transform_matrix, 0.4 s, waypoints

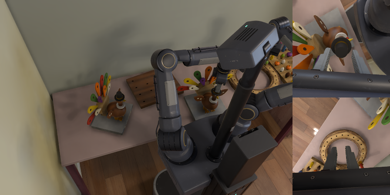R 241 -420 326, 0 0 -100, 80 59 0, 18. L 237 -164 256, 0 0 -100, -77 64 0, 47. Base. Camera -413 538 1318, 55 -25 -79, -42 -91 0
right matrix: -0.594 0.804 0.002 0.241 0.804 0.594 0.000 -0.420 -0.001 0.001 -1.000 0.326; gripper: 0.018
left matrix: -0.641 -0.768 0.000 0.237 -0.768 0.641 0.002 -0.164 -0.002 0.002 -1.000 0.256; gripper: 0.047
base: 0.000 0.000 0.000

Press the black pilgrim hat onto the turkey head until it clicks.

right matrix: -0.594 0.804 0.003 0.241 0.804 0.594 -0.001 -0.420 -0.002 0.002 -1.000 0.326
left matrix: -0.641 -0.767 0.000 0.236 -0.767 0.641 0.003 -0.165 -0.002 0.002 -1.000 0.337
